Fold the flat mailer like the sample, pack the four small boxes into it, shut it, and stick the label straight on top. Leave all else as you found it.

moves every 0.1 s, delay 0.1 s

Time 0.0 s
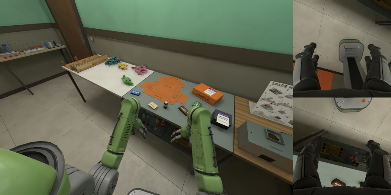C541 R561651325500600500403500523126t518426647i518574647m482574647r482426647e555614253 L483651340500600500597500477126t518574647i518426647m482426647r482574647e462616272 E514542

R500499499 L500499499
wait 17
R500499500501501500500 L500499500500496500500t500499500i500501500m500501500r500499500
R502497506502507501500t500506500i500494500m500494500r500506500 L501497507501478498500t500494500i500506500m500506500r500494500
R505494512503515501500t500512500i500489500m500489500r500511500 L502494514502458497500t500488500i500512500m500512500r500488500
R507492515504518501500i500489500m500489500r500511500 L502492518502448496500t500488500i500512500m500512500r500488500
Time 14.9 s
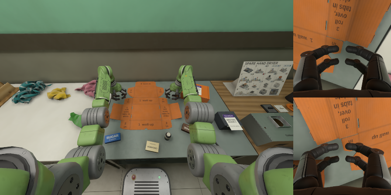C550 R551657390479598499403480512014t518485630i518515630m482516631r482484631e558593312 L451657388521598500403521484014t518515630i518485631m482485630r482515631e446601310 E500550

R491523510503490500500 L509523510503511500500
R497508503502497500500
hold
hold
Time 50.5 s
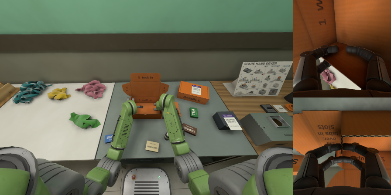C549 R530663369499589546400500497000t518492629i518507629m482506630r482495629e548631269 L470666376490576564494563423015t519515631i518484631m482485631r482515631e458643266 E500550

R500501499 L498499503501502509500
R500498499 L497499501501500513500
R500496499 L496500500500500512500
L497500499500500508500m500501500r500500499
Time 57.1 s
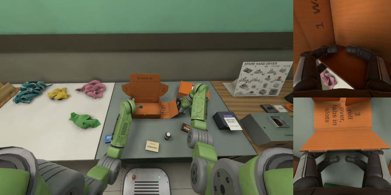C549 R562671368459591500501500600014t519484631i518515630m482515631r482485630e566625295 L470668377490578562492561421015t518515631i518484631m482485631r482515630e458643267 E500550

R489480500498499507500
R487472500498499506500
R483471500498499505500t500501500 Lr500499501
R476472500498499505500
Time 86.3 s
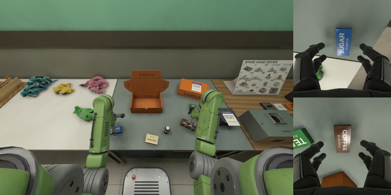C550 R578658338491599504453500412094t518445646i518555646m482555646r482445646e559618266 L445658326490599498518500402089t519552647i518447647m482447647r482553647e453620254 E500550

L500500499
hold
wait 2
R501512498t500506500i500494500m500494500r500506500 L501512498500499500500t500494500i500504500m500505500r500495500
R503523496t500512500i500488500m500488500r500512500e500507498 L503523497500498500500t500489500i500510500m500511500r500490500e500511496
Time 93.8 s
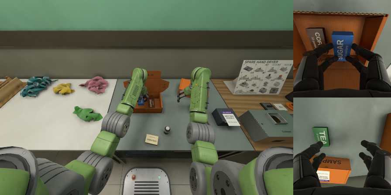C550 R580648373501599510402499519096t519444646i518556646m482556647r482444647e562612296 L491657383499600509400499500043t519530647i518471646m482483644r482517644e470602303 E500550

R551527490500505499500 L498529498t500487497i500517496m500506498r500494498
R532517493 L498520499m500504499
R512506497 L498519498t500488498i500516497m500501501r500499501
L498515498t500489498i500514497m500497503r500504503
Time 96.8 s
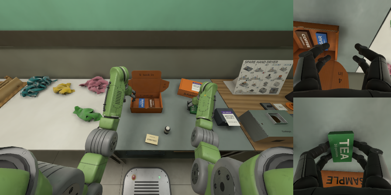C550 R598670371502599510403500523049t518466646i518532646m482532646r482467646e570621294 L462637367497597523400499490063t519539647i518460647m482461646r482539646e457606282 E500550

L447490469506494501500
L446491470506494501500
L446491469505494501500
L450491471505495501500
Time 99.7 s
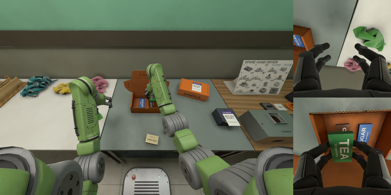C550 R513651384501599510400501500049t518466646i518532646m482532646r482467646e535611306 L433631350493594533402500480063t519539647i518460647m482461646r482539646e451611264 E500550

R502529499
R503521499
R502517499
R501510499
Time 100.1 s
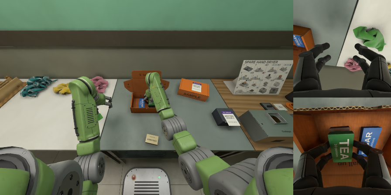C550 R512663384500599510400500500049t518466646i518532646m482532646r482467646e535615305 L432631350493594533402500480063t519539647i518460647m482461646r482539646e450611264 E500550

hold
hold
hold
Rt500508498i499490498m499489498r499512497
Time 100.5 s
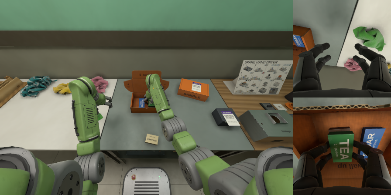C549 R512664384500599511400500500049t518466646i518531646m482532646r482467646e535616305 L432631350493594533402500480063t519539647i518460647m482461646r482539646e451611265 E500550

R501502498t500503500i500496500m500496500r500504500
R501501498t500499500i500501500m500501500r500499500
R501498499t500499500i500501500m500501500r500499500
R502489499t500498500i500502500m500502500r500498500
R502477498t500498500i500502500m500502500r500498500
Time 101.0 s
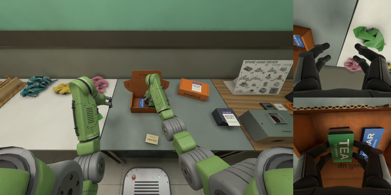C550 R512664384500599511400500500053t518464647i518533646m482534647r482465647e535616304 L433631350493594533402500480063t519539647i518460647m482461646r482539646e451611264 E500550

R501459497500499500500t500494500i500507500m500506500r500495500
R500448491500496500500t500490500i500512500m500511500r500490500
R500455474500487500500t500485500i500516500m500516500r500485500
R500474454499476500500t500484500i500517500m500517500r500483500
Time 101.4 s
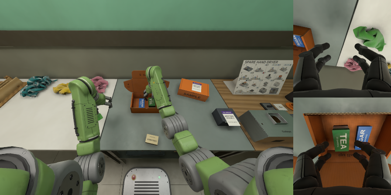C550 R513646379499599511400500492074t518454647i518544647m482544647r482456647e535609303 L433631350493594533402500480063t519539647i518460647m482461646r482539646e451611264 E500550

R500489441499469500500t500489500
R500496437499467499500i500507500
R500500436500467499500
R499502436500466500500
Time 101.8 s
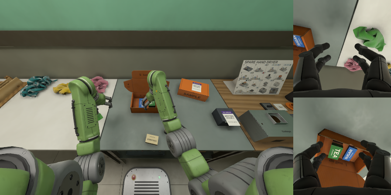C550 R512643358495599511411501455096t518443647i518556647m482555647r482444647e539612288 L432631350493594533402500480063t519539647i518460647m482461646r482539646e450611264 E500550

R499505436502466500500m500501500
R499508437503467500500
R500517440501468500500
R500525443498470499500
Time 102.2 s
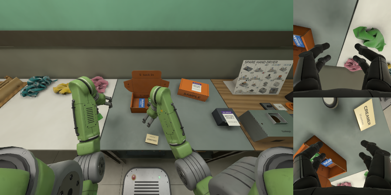C549 R512645333490599512441503419097t518443647i518556647m482556647r482444647e546616265 L432631350493594533402500480063t519539647i518460647m482461646r482539646e450611265 E500550

R499532445496471498500
R499533450495473497500
R500522468496483498500
R500508487
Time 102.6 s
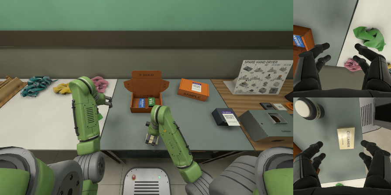C549 R512658311490599503478501403097t518443647i518556647m482556647r482444647e554621246 L432631351493594533402500480063t519539647i518460647m482461646r482539646e450611265 E500550

R500501497499499500500
hold
R500502499t500503500i500497500m500498500r500502500
R501512496t500509500i500492500m500492500r500508500
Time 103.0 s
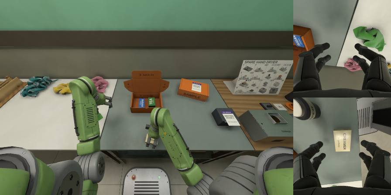C549 R511658311490599502478500402097t518443647i518556647m482556647r482444647e554620246 L432631351493594533402500480063t519539647i518460647m482461646r482539646e450611265 E500550

R501523492t500512500i500488500m500488500r500512500
R501526493t500510500i500488500m500488500r500512500
R501521497t500506500i500488500m500488500r500512500
R501515499t500504500i500488500m500488500r500512500
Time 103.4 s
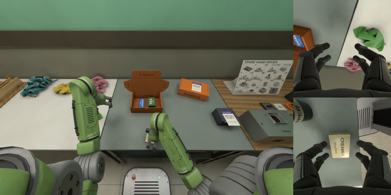C549 R512667309490599502478500402073t518455647i518544647m482545647r482455647e556625244 L432631351493594533402500480063t519539647i518460647m482461646r482539646e450611265 E500550

R500510499t500504500i500488500m500488500r500512500
R500505500t500506500i500495500m500495500r500506500
Rt500509500i500495500m500495500r500505500
Rt500501500i500498500m500497500r500502500
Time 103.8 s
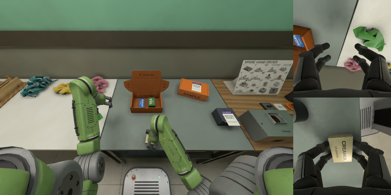C549 R512670309490599502478500402056t518462647i518534647m482535647r482466647e556627244 L432631351493594533402500480063t519539647i518460647m482461646r482539646e450611265 E500550

Rt500502500i500492499m500492499r500508499
Rt500505499i500487498m500486497r500514497
Rt500508498i500484497m500483496r500517496
Ri500487497
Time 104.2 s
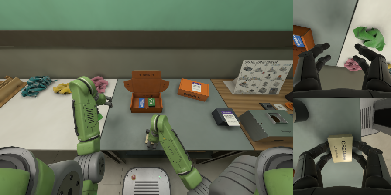C549 R512670309490599502478500402051t518464646i518531646m482532646r482467647e556627243 L432631351493594533402500480063t519539647i518460647m482461646r482539646e450611265 E500550

hold
hold
R500493499
R500484500
R498466507501504500500
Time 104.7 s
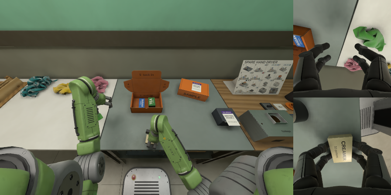C549 R512670309490599502478499402050t518464646i518530646m482532646r482467646e556626244 L432631351493594533402500480063t519539647i518460647m482461646r482539646e450611265 E500550

R496453517500509500500
R491452532501516501500
R488460544502523502500
R486468552503528502500
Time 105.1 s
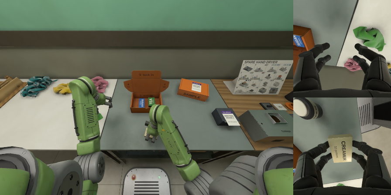C549 R510654316490599504467500406050t518464646i518530646m482532646r482467646e551620252 L432631351493594533402500480063t519539647i518460647m482461646r482539646e450611265 E500550

R486474555502529502500
R485483558500530500500
R484491560498532499500e474481554 Le500501500
R483496561498533499500e475481553
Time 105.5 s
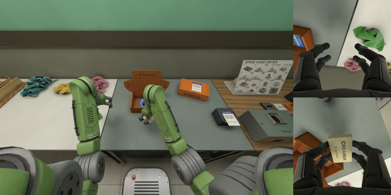C549 R504643339491599509432500427050t518464646i518530646m482532646r482467646e541614272 L432631351493594533402500479063t519539647i518460647m482461646r482539646e450611265 E500550

R483498561500533500500e476486553 Le500500501
R484499561501532500500
R485500560502532501500
R486509555502529501500
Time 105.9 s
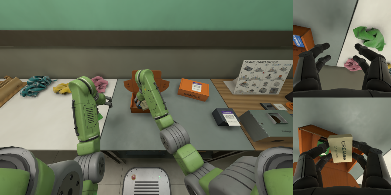C550 R496642367498600508404500471050t518464646i518530646m482532646r482467646e528605299 L433631350493594533402500479063t519539647i518460647m482461646r482539646e451611264 E500550

R488522546502524501500
R493537528502515501500
R497546510
R500540500
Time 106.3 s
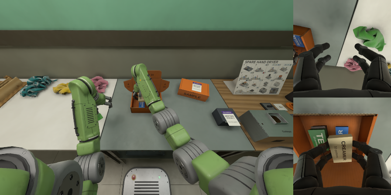C550 R492650383500600509400500499050t518464646i518530646m482532646r482467646e524604309 L433631350493594533402500479063t519539647i518460647m482461646r482539646e451611264 E500550

R501527498
R501520498501500500500
R501517498
R500510499
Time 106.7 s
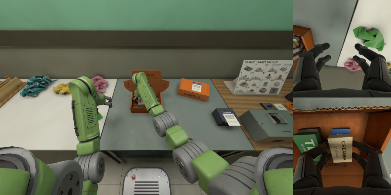C550 R492664383500599510400500500050t518464646i518530646m482532646r482467646e525611308 L432631350493594533402500480063t519539647i518460647m482461646r482539646e451611264 E500550

R500504499
hold
hold
Rt500505500i500491499m500490498r500512498e500500500 L507496503501509502500t500497499i500503499m500503500r500497500e500504505
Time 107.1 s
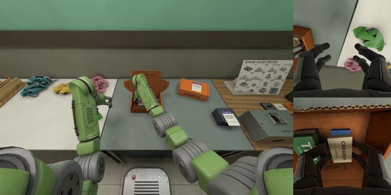C549 R492665384500599511400500500050t518464646i518530646m482532646r482466646e525611308 L433631350493594533402500480063t519539647i518460647m482461646r482539646e451611265 E500550

R501502498t500502500i500497500m500496500r500504500 L514492507501517504500i500504499m500504500r500496500e500505509
R501501498t500499500i500501500m500501500r500499500 L517490508501521505500t500493499i500510499m500510499r500490499
R501498499t500499500i500501500m500501500r500499500 L517490508500521505500t500499500i500501500m500501500r500499500
R501489498t500498500i500502500m500502500r500499500 L517490507501522505500i500500501r500501500
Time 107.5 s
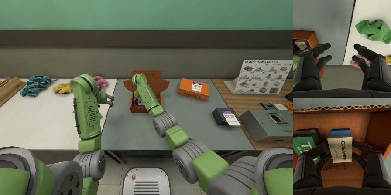C550 R492664384500599511400500500052t518463646i518530646m482532646r482465647e525610308 L437628353495593535400495499056t519536646i518464646m482465646r482535646e451611267 E500550

R501476498t500498500i500502500m500502500r500498500 L518490507501522505500m500497501
R502458498500499500500t500496500i500504500m500504500r500497500 L518490507501522505500i500499500
R506445497501496500500t500498500i500503500m500503500r500497500 L517489507501521505500
R519445492503487498500i500506500m500505500r500497500 L517490507501521505500
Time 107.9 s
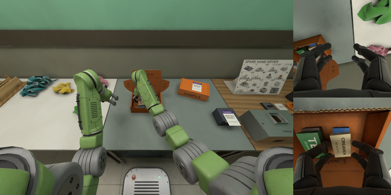C550 R492652383500599511400500499058t518459646i518534646m482536646r482462647e525605308 L445624357500593537407487533056t519536646i518464647m482464647r482536646e452608270 E500550

R533453487505477497500t500501500 L517490507501521505500
R543462483506469495500 L517490507501521505500
R548468482507466495500i500502500 L518489507501522505500
R549471482507465494500 L518490507501522505500
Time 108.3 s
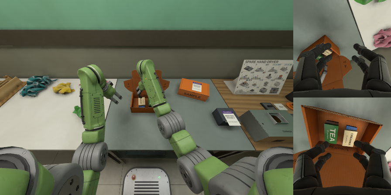C550 R505633378499598519406506465063t518460646i518538646m482539646r482460647e534604299 L452620360504593537422480559056t519536646i518464646m482464647r482536646e453606275 E500550

R549472482508465494500i500501501 L517491508501521505500
R549472482508464494500 L517491508501521505500
R549472482507464494500 L516490508501521505500
R549471482507465494500e525493481 L516490508501521505500
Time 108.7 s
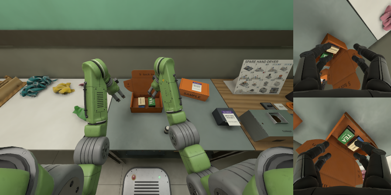C550 R522623373495596528430517430064t518460646i518540647m482540646r482460647e542603291 L458616363508593536442475578056t519536646i518464646m482464647r482536646e453603278 E500550

R546474483507467495500e522496486 L515490507501520505500
R530483488505478496500e514498493 L510493504501513503500
R512494495 L504498501501505501500
L500500499
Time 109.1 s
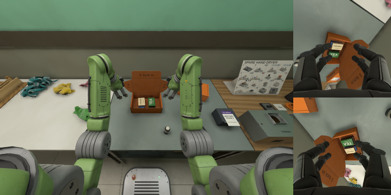C550 R539615367487593534467528410064t518460646i518540647m482540646r482460647e550603285 L463614367511593534466472590056t519536646i518464646m482464647r482536646e454600282 E500550

hold
hold
R501499498
hold
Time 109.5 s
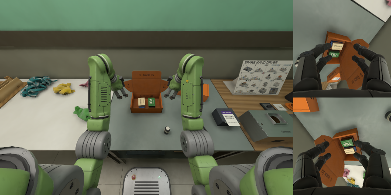C550 R540614367488593534468528410064t518460646i518540647m482540646r482460647e551603284 L464614367512593534467471590056t519536646i518464646m482464647r482536646e455600282 E500550

hold
R500500499
L500499499
hold
hold
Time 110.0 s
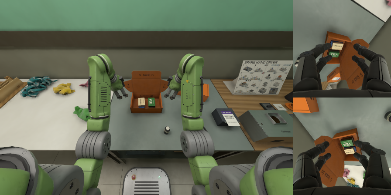C550 R540615367488593534468528410064t518460646i518540647m482540646r482460647e551603285 L464614367512593534467471590056t519536646i518464646m482464647r482536646e455600282 E500550

B503500500
B513500500
B524501499
B529501499
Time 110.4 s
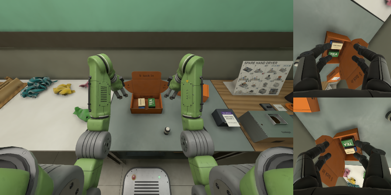C549 R540614368488593534468529410064t518460646i518540647m482540646r482460647e551603286 L464614368512593535467471590056t519536646i518464646m482464647r482536646e455600283 E500550

B523501499
B512501500
hold
hold
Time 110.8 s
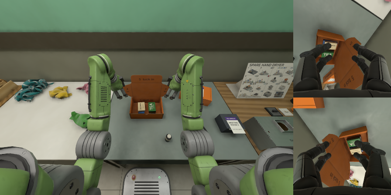C550 R540616365488594533468527409064t518460646i518540647m482540646r482460647e551603281 L464615365512594533467472590056t519536646i518464646m482464647r482536646e455600278 E500550

hold
hold
hold
hold
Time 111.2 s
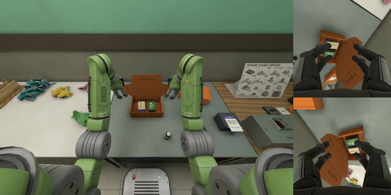C549 R540614368488593534468529410064t518460646i518540647m482540646r482460647e550603286 L464614367512593534467471590056t519536646i518464646m482464647r482536646e455600284 E500550

hold
hold
hold
R500498500499499500500i500499500m500499500r500501500 L501498500499501500500m500501500
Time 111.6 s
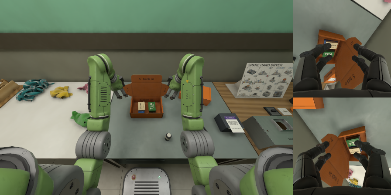C550 R540615367488593534468528410064t518460646i518540647m482540646r482460647e551603284 L464614366512593534467471590056t519536646i518464646m482464647r482536646e455600282 E500550

R500496516494494499500t500506500i500495500m500495500r500505500 L503497516494506501500t500495500i500505500m500505500r500495500
R500494531489488499500t500510500 L506495532489512501500
R499493539486486499500t500505500i500495500m500495500r500505500 L506494540486515501500m500505500
R498495539486486499500t500505500i500495500m500495500r500505500 L505495539486515501500t500499500m500503499
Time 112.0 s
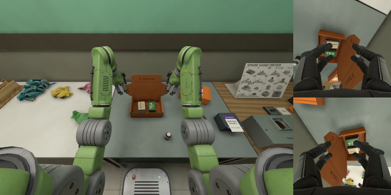C550 R539613377485597519481516403052t518467646i518535647m482535646r482465647e551590298 L466613377514597519480484597047t519532646i518468646m482468647r482532646e455588297 E500550

R496493535487486499500i500495500m500495500r500505500e499475529 L504493535487514501500m500501500e502461553
R496492531488487499500t500501500i500498499m500498500r500502500 L504492531488513501500t500498500i500503500m500504499r500497500
R496492524490489499500t500505499i500492498m500493499r500508499e498475532 L503492523491510501500t500494499i500509498m500509498r500491498e503471543
R498494512t501500500i500498500m500499500r500501500 L501495511t500499500i500501500m500500501r500499500
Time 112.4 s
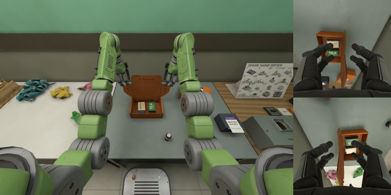C550 R538612388485599499497499400046t518469646i518531647m482532646r482468647e550578312 L467612388515599499497501600045t519531646i518470646m482471646r482530646e455576312 E500550

Rt500504500i500493499m500494499r500507499e499489507 Lm500497501
Rt500499501i500502501m500501501r500499501e499491501 L500498497501500500500t500502501i500496501m500495501
Rr500499500
R500499498500500500500
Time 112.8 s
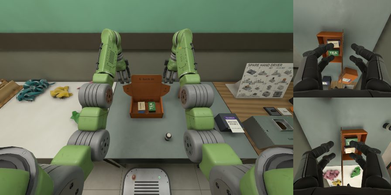C550 R538610390486599497500497400041t518471647i518528646m482529647r482472647e550573318 L467610390514599497499503600043t519530647i518471646m482470647r482530646e456572318 E500550

Rm500501500
Rr500499500
hold
hold
